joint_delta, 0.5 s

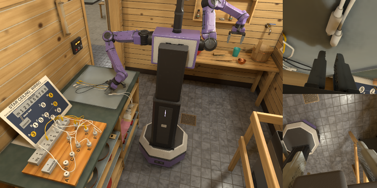R joints 156 -15 -54 116 52 -77 -43, 348 -472 361, 0 0 -100, 0 -100 0, 94. L joints 102 91 -55 124 -50 93 20, -199 501 42, -21 62 -75, -95 -32 0, 18. Torso joints 837. Base. Camera -1363 -88 1023, 76 19 -62, 25 -97 1

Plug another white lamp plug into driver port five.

R500500500500500500499500 L521552520493506538419500
